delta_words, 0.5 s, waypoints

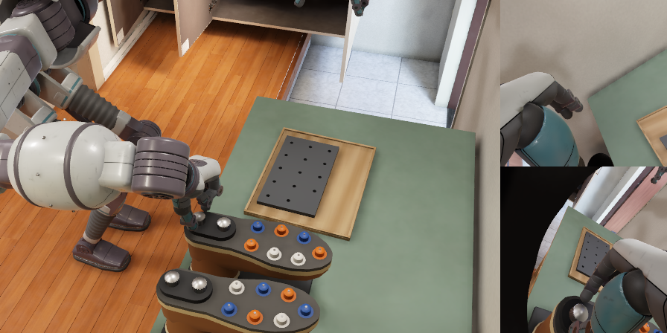R -97 851 772, 3 100 -1, 44 0 90, 17, tips 21 32 153, 23 84 154, 8 54 93. L 187 706 1304, 0 100 0, -97 0 26, 119, tips 22 14 152, 30 -130 154, 6 -130 154. Base. Camera 1052, 0 69 73, 100 0 0

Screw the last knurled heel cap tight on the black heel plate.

R left 1 down 2 away 2 ccw 37 tipleft 1 close 1t500500500i500500500m500500500 L right 0 tipaway 0 B500500500
